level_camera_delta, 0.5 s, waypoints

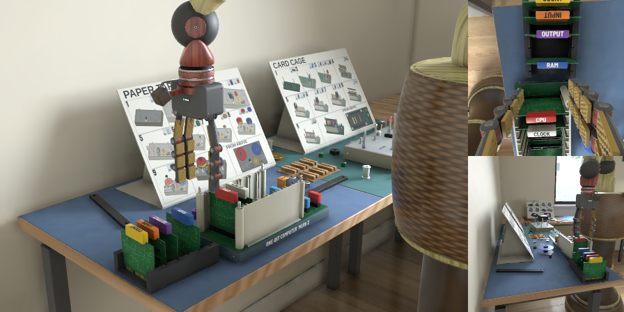R -67 370 988, 0 100 0, -72 0 69, 65. Base. Camera 538, 0 32 95, 100 1 0

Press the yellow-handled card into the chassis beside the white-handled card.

R401490419500504501501 B500500500
